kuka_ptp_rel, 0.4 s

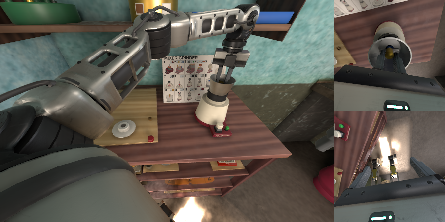R joints 119 42 -94 110 -64 97 -111, 377 -145 257, 0 0 -100, 0 -100 0, 110. L joints 107 19 -102 49 -73 95 51, 585 173 214, 0 -1 -100, 36 -93 1, 23. Torso joints 375. Head 42 42. Camera 103 56 435, 56 50 -66, 66 -75 0

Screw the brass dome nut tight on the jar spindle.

L: PTP_REL {A1 -0.56, A2 0.08, A3 1.73, A4 0.07, A5 -1.58, A6 0.77, A7 -24.93}
L: GRIP(0.0)
